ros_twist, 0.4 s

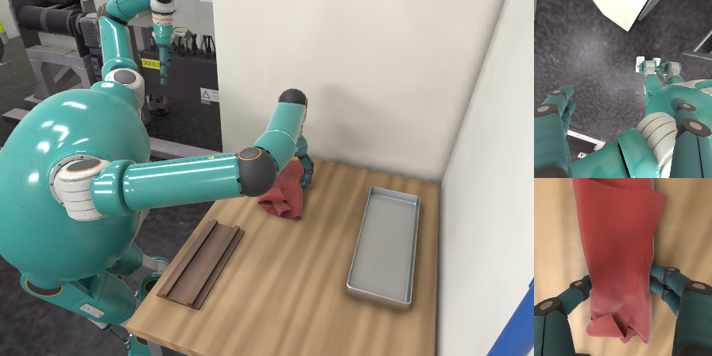R 534 -11 903, 0 0 -100, 96 -28 0, 71, tips 0 -46 145, 12 42 147, -12 43 146. L 197 328 1100, -11 -1 -99, 0 -100 1, 126, tips 0 75 145, 12 -74 147, -12 -74 147. Base. Camera 340 -891 1583, 12 79 -60, 99 -14 1

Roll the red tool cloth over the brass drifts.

right_twist: {linear: {x: 0.000, y: 0.001, z: 0.006}, angular: {x: 0.00, y: 0.00, z: 0.00}}
right_gripper: {position: 0.051}
right_thumb: {thumb_x: 0.000, thumb_y: -0.014, thumb_z: 0.004}
right_index: {index_x: 0.000, index_y: 0.010, index_z: 0.002}
right_middle: {middle_x: 0.000, middle_y: 0.010, middle_z: 0.002}
left_twist: {linear: {x: 0.000, y: 0.000, z: 0.000}, angular: {x: 0.00, y: 0.00, z: 0.00}}
left_gripper: {position: 0.126}
left_thumb: {thumb_x: 0.000, thumb_y: 0.000, thumb_z: 0.000}
left_index: {index_x: 0.000, index_y: 0.000, index_z: 0.000}
left_middle: {middle_x: 0.000, middle_y: 0.000, middle_z: 0.000}
cmd_vel: {linear: {x: 0.000, y: 0.000}, angular: {z: 0.000}}
